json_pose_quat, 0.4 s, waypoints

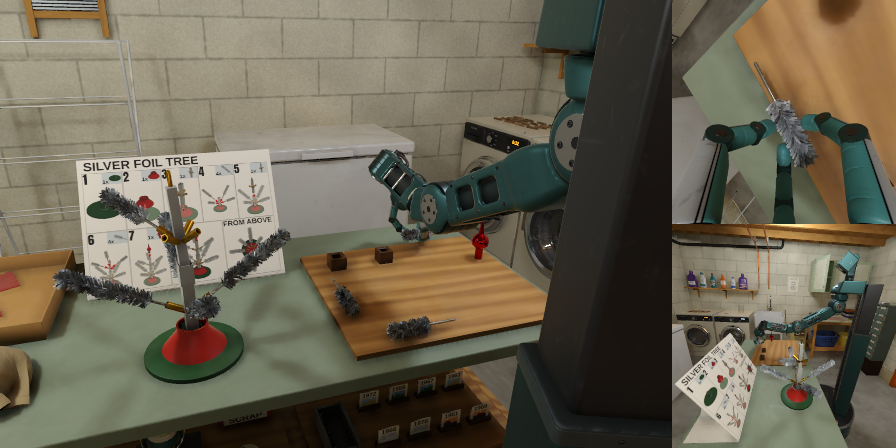R 701 148 53, 26 -19 -95, -74 59 -32, 33, tips 0 -21 150, 27 16 153, -19 11 150. Base. Camera -461 260 526, 93 8 -37, 8 -100 1
{"arm": {"position": [0.701, 0.148, 0.053], "rotation": [0.078, -0.431, 0.888, -0.144], "gripper": 0.033, "thumb": [0.000, -0.021, 0.150], "index": [0.027, 0.016, 0.153], "middle": [-0.019, 0.011, 0.150]}, "base": [0.000, 0.000, 0.000]}

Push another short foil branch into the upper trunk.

{"arm": {"position": [0.701, 0.148, 0.074], "gripper": 0.018, "thumb": [0.001, -0.017, 0.149], "index": [0.008, 0.003, 0.144], "middle": [-0.012, 0.012, 0.148]}}
